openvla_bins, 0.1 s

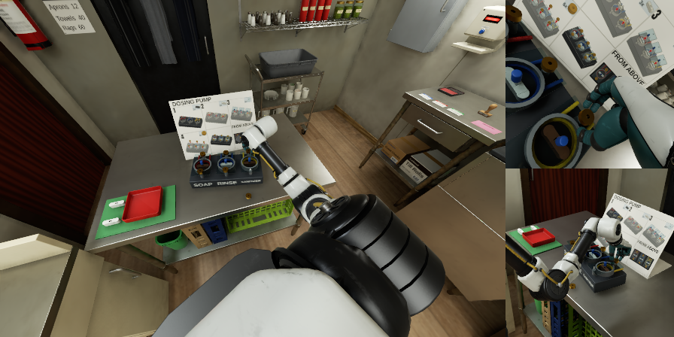R -19 -88 826, 0 65 76, -50 -66 56, 32, tips 15 23 124, 23 70 125, 6 71 125, -10 41 64, -22 40 58. Base. Head -40 50. Camera 682, 0 -64 -77

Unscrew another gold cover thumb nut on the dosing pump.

128 128 128 128 155 160 85 128 128 128 128 128 128 128 128 128 128 128 128 128 128 128 128 128 128 128 128
